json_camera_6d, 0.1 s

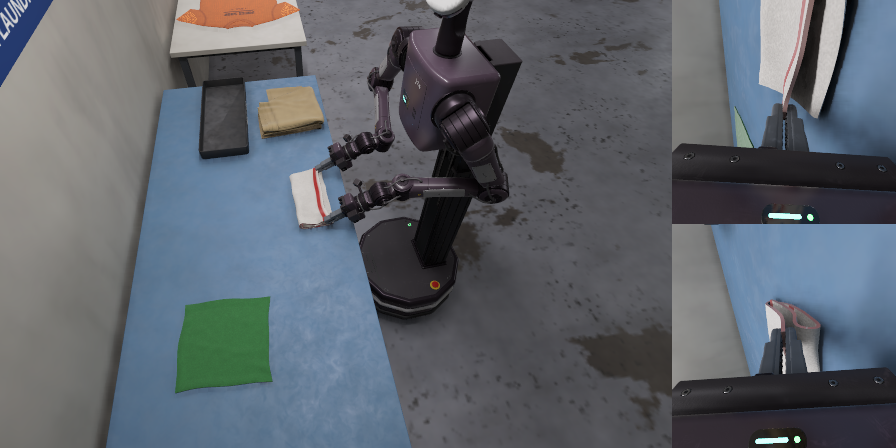R -67 -218 1497, -86 42 28, 47 46 75, 3. L -28 -15 1348, -87 42 28, 47 47 75, 3. Base. Camera 1105, 0 -60 -80
{"right": {"position": [-0.067, -0.218, 1.497], "rotation": [-0.185, -0.781, 0.597, 0.467, 0.464, 0.752], "gripper": 0.003}, "left": {"position": [-0.028, -0.015, 1.348], "rotation": [-0.183, -0.780, 0.599, 0.465, 0.467, 0.752], "gripper": 0.003}, "base": [0.000, 0.000, 0.000]}

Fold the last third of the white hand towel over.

{"right": {"position": [-0.070, -0.223, 1.488], "rotation": [-0.185, -0.783, 0.594, 0.491, 0.450, 0.746], "gripper": 0.006}, "left": {"position": [-0.032, -0.020, 1.339], "rotation": [-0.183, -0.781, 0.597, 0.497, 0.451, 0.742], "gripper": 0.000}, "base": [0.000, 0.000, 0.000]}
